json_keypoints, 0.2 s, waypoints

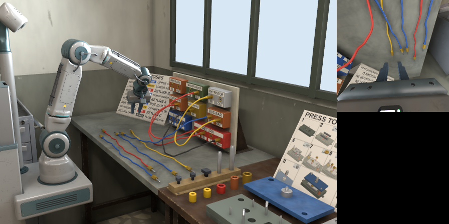R 508 153 150, 6 50 -86, -98 18 3, 26. Base. Camera -266 -1459 611, 50 83 -25, 86 -51 0
{"arm": {"points": [500.6, 92.8, 253.5, 530.8, 149.3, 149.4, 485.8, 157.5, 150.9]}, "base": [0.0, 0.0, 0.000]}

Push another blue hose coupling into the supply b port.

{"arm": {"points": [490.9, 130.9, 220.6, 514.7, 193.0, 118.1, 468.9, 194.7, 118.8]}, "base": [0.2, 0.0, 0.000]}
